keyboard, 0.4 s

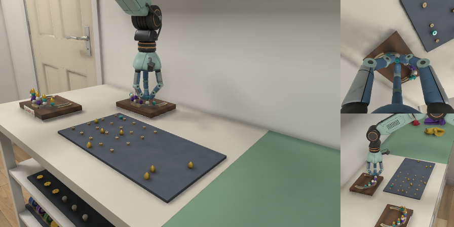R -72 233 803, 1 100 1, -96 0 29, 10, tips 0 -14 146, 11 7 145, -10 6 145. Base. Camera 303, 1 35 94, 100 -4 0

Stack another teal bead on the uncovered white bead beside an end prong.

> f5 x1 index 1 1 1 middle -2 1 1
